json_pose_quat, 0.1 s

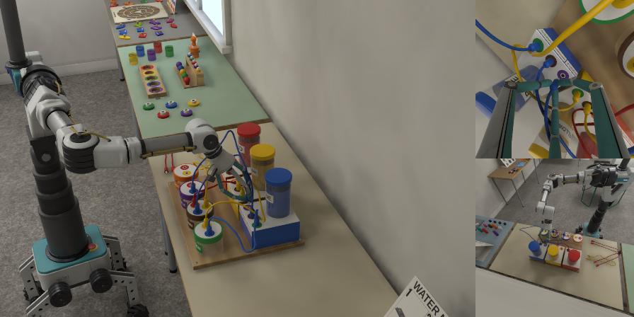R 570 -628 149, 46 -18 -87, -10 96 -25, 12, tips 0 -13 197, 11 7 198, -10 7 197. Base. Camera -44 -1940 1224, 34 77 -54, 90 -42 -3
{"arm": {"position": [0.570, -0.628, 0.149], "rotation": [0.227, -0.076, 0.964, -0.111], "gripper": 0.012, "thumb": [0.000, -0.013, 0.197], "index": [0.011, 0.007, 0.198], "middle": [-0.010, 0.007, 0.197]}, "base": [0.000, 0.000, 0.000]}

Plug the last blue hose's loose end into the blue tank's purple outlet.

{"arm": {"position": [0.571, -0.627, 0.141], "rotation": [0.188, -0.075, 0.976, -0.083], "gripper": 0.001, "thumb": [0.000, 0.002, 0.192], "index": [-0.008, -0.005, 0.189], "middle": [0.009, -0.005, 0.189]}}
